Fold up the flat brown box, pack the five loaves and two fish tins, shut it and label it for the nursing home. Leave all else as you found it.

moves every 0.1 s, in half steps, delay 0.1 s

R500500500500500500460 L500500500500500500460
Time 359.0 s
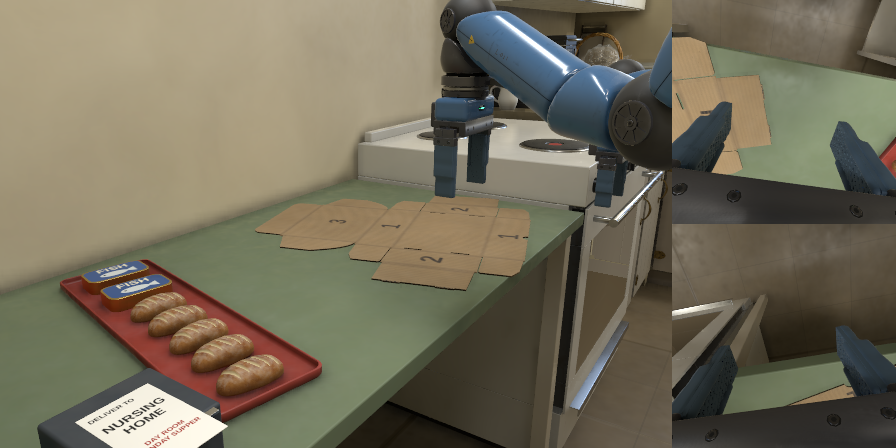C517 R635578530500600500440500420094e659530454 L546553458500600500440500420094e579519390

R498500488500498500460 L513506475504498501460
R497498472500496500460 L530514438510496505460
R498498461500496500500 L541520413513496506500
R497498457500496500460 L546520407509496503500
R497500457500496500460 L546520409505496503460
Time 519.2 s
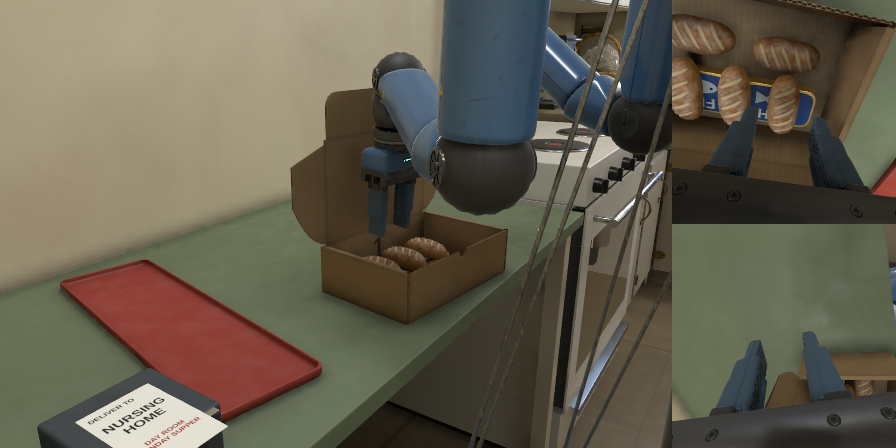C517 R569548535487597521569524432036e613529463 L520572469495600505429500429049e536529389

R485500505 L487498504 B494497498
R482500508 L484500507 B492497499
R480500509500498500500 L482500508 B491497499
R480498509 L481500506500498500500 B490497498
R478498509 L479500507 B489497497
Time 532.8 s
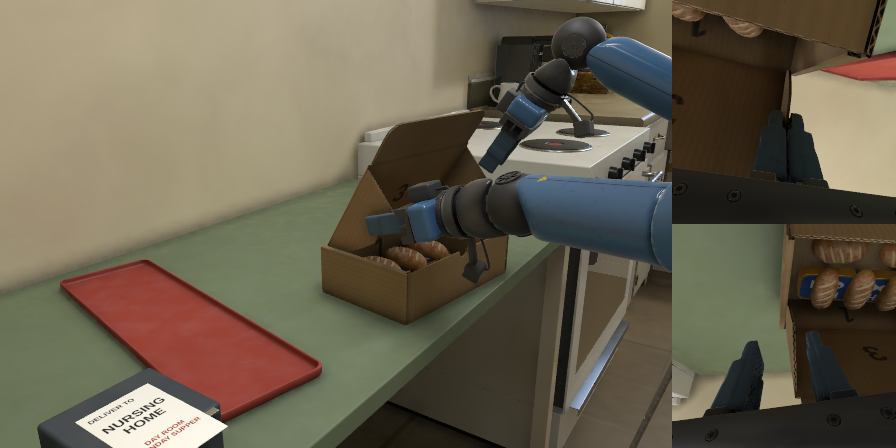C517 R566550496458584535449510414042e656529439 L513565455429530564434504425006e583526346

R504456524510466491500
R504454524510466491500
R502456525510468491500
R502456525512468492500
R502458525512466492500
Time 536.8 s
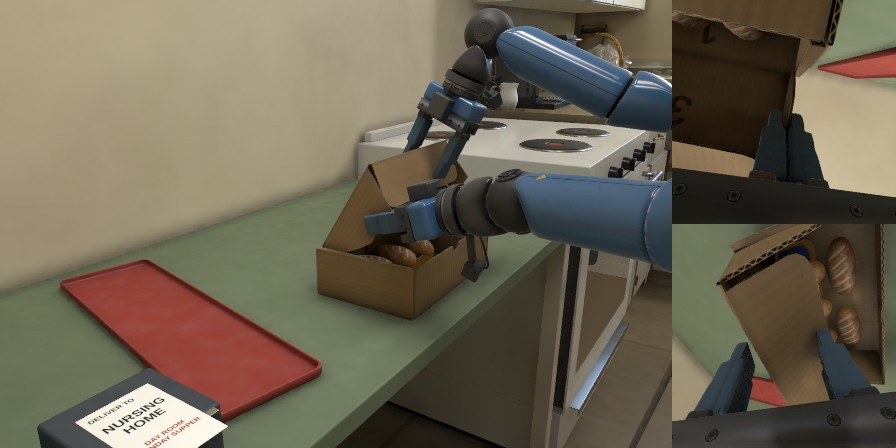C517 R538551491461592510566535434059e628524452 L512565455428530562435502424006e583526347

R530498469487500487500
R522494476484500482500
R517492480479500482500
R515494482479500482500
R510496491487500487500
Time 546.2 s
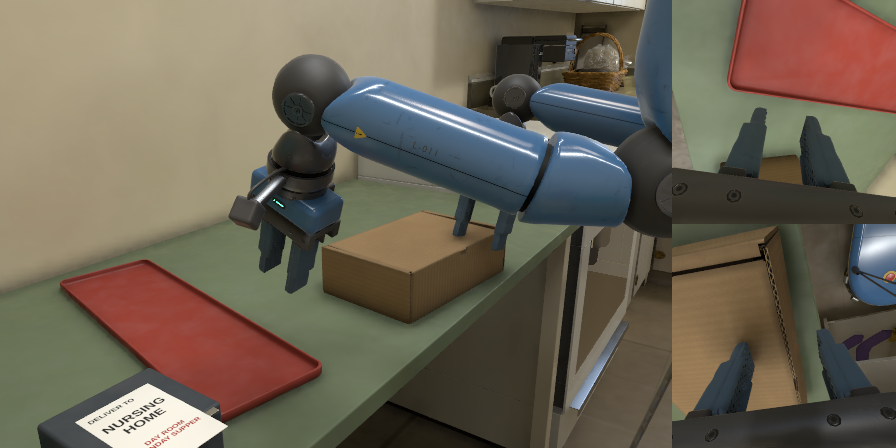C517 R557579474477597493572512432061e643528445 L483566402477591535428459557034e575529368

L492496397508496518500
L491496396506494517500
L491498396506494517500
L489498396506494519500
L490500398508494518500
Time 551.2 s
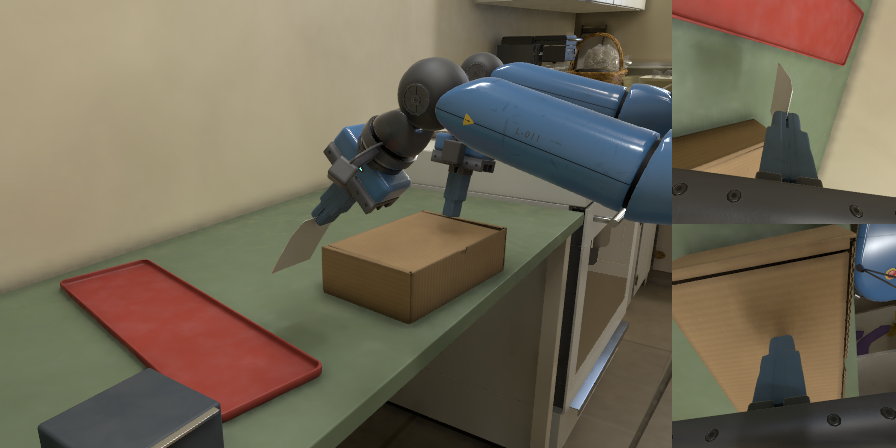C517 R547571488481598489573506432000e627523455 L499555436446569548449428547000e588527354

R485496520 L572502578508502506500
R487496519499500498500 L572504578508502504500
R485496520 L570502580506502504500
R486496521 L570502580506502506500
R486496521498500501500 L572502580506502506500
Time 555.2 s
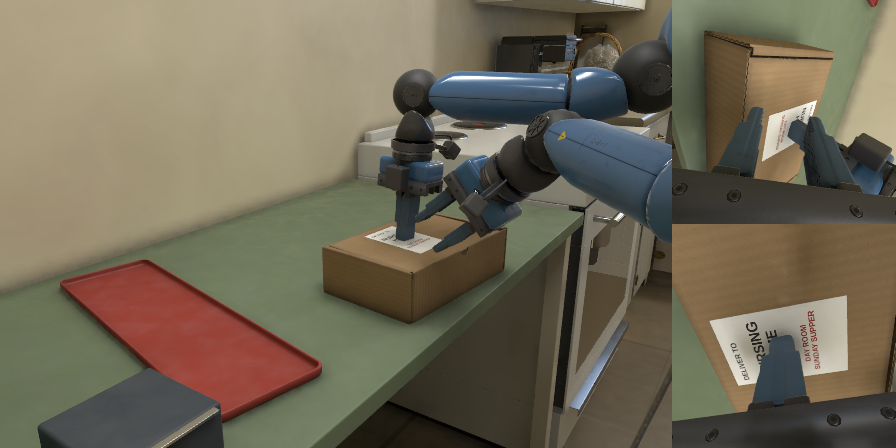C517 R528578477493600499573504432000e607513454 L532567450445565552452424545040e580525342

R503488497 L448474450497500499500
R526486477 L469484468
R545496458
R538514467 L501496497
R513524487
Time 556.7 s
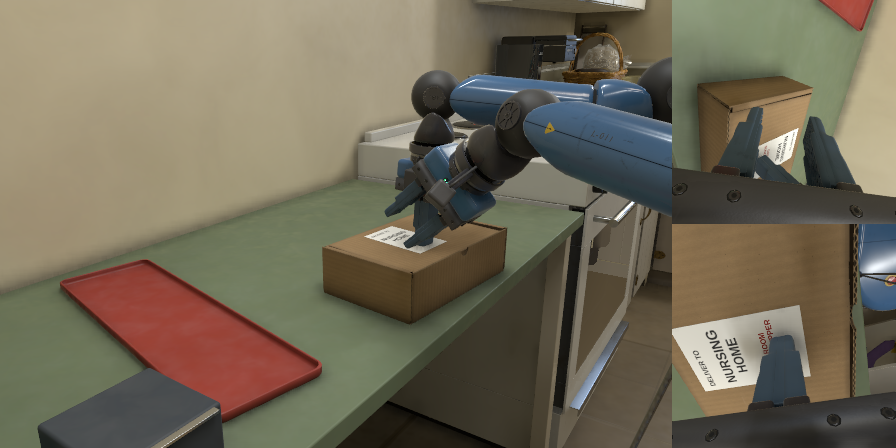C517 R534579471494600499573504432000e615519450 L522562440446566551452425546040e589523339

L496502501
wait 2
R500486500
R505460503499500503540
R525448519500500506540
R555456533502500508540
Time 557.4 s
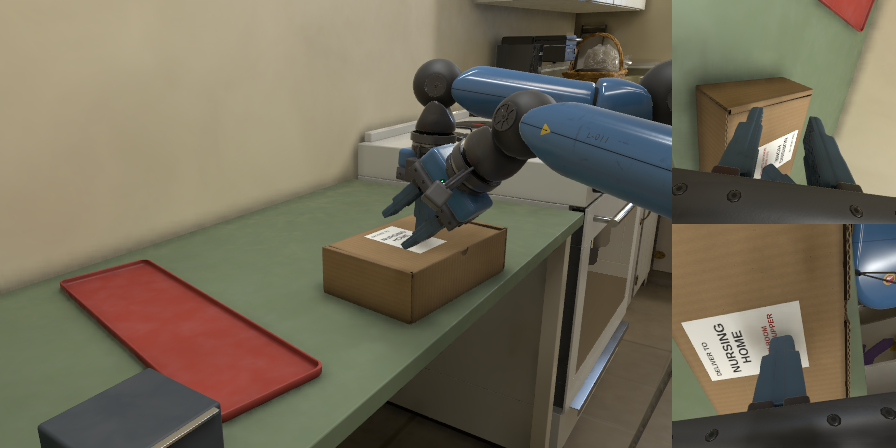C517 R535573472493600499573505432000e616519450 L521562440446567551452426546040e589523339

R575460543504500511540
R585464548504500511540
R586466552504498511540
R582468553504498511534
R582468551504500511500
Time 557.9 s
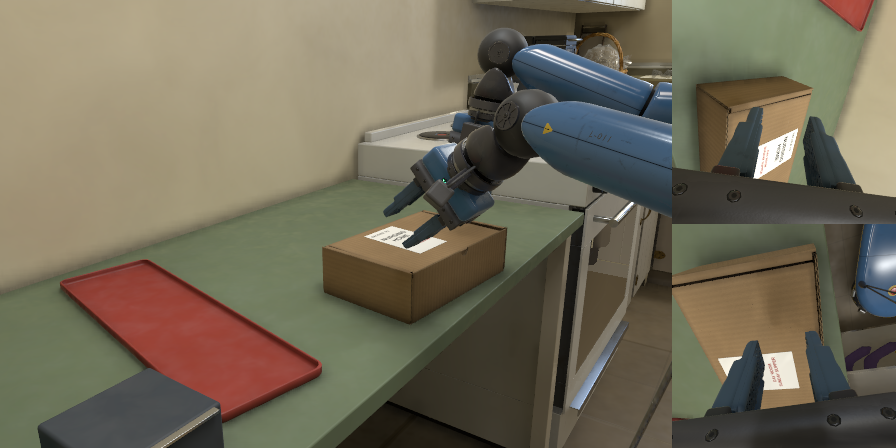C517 R557562484482598502572515432048e634526449 L521562440446567551452425546040e589523339

R578470546504500511500
R549482528
hold
R500500500
hold
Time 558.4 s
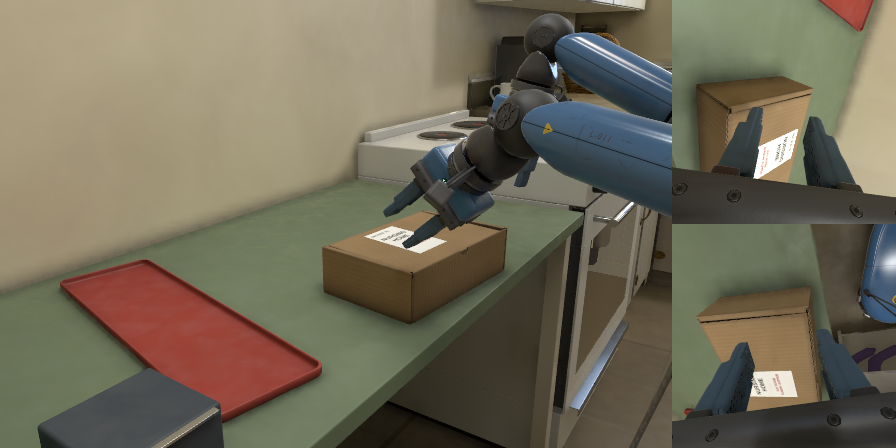C517 R570557492476597504571521433060e645529446 L521562440446567551452425546040e589523339

hold
hold
hold
hold
hold
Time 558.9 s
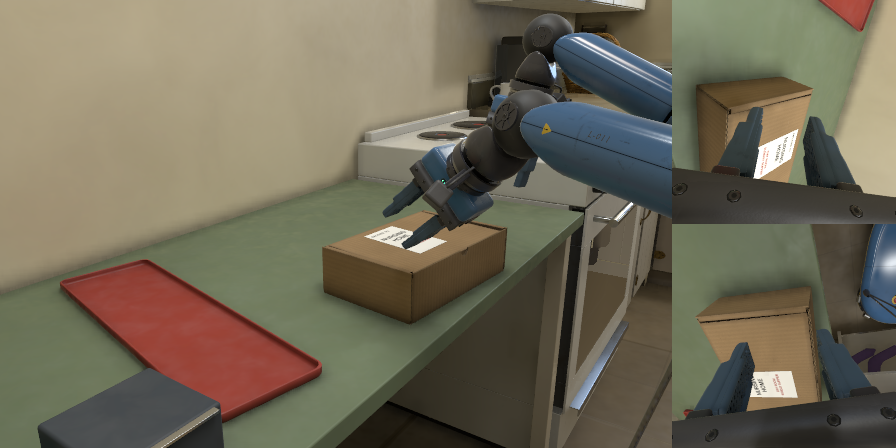C517 R570557492476597504571520433060e645529446 L521562440446567551452425546040e589523339

hold
hold
hold
hold
hold
hold
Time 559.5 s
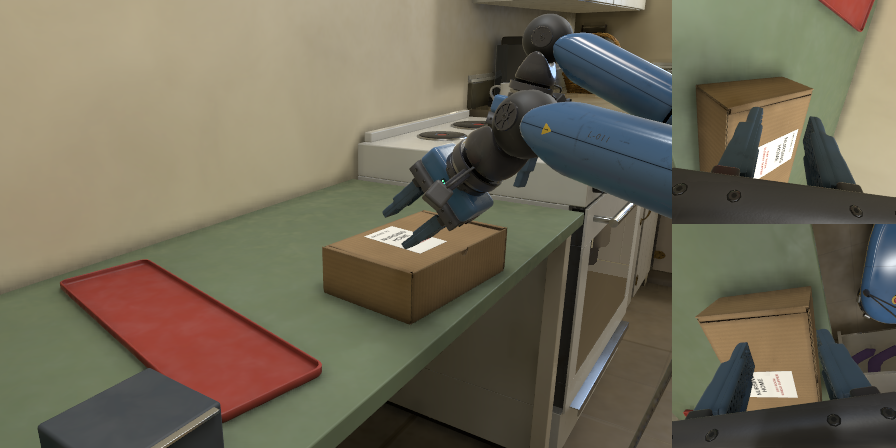C517 R570557492476597504571520433060e645528446 L521562440446567551452425546040e589523339

hold
hold
hold
hold
hold
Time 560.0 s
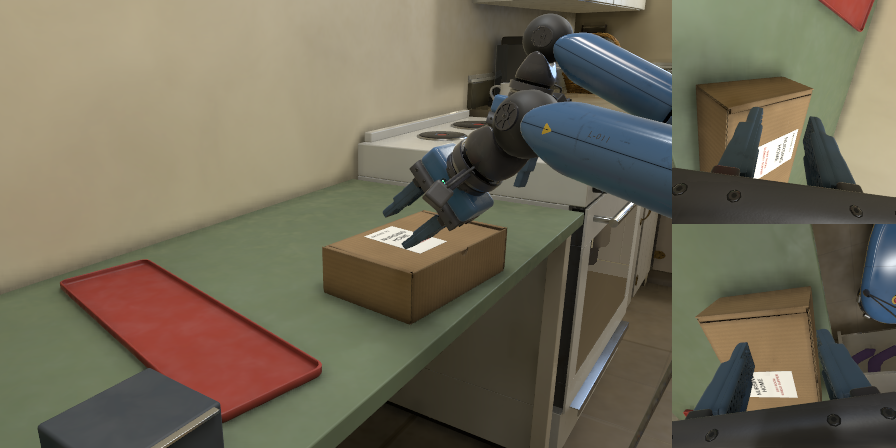C517 R570557492476597504571520433060e645528446 L521562440446567551452425546040e589523339

done
